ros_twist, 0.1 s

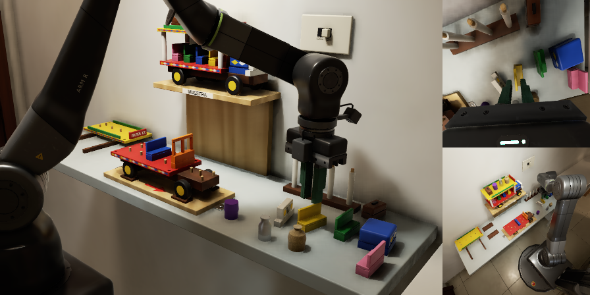R 464 -358 867, 0 0 -100, -26 -97 0, 18. Base. Camera -253 -732 1222, 73 61 -32, 64 -77 1

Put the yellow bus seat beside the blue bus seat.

twist: {linear: {x: 0.000, y: 0.007, z: -0.084}, angular: {x: 0.00, y: 0.00, z: 0.04}}
gripper: {position: 0.018}
cmd_vel: {linear: {x: 0.000, y: 0.000}, angular: {z: 0.00}}
